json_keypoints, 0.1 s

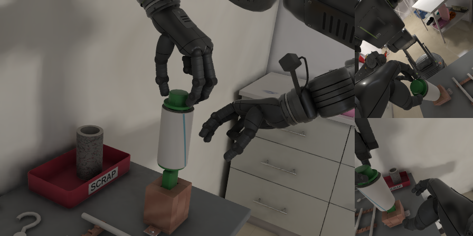R 472 7 856, 35 59 -72, 86 -51 0, 69, tips 15 4 125, 24 88 125, 6 89 126, -10 40 66, -22 39 59. L 518 90 962, 0 0 -100, 100 4 0, 40, tips 15 -19 124, 24 -74 125, 6 -75 125, -10 -40 66, -21 -39 60. Base. Camera 164 641 1188, 50 -78 -38, -82 -57 10
{"right": {"points": [430.2, -63.9, 942.7, 433.9, 30.1, 855.9, 510.9, -15.2, 856.1], "thumb": [15.1, 4.3, 124.5], "index": [23.9, 88.5, 125.1], "middle": [6.5, 88.9, 125.5], "ring": [-9.8, 40.5, 65.7], "little": [-21.6, 39.0, 59.4]}, "left": {"points": [517.9, 89.6, 1082.4, 548.2, 90.7, 962.5, 488.0, 88.5, 962.3], "thumb": [14.8, -19.3, 124.1], "index": [23.9, -74.3, 125.4], "middle": [6.4, -74.8, 125.0], "ring": [-9.6, -40.4, 65.6], "little": [-21.3, -39.1, 59.7]}, "base": [0.0, 0.0, 0.000]}

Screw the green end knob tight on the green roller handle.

{"right": {"points": [430.1, -63.4, 943.0, 433.8, 30.6, 856.1, 510.9, -14.7, 856.4], "thumb": [15.3, 3.7, 124.5], "index": [23.9, 88.2, 125.1], "middle": [6.4, 89.1, 125.5], "ring": [-9.8, 40.4, 65.0], "little": [-21.3, 39.0, 58.9]}, "left": {"points": [517.7, 90.6, 1082.9, 545.1, 103.5, 962.9, 490.5, 78.1, 962.9], "thumb": [14.4, -19.1, 124.1], "index": [23.9, -74.9, 125.4], "middle": [6.4, -74.9, 125.0], "ring": [-9.7, -40.3, 65.7], "little": [-21.1, -39.1, 59.8]}, "base": [-0.1, 0.0, 0.000]}
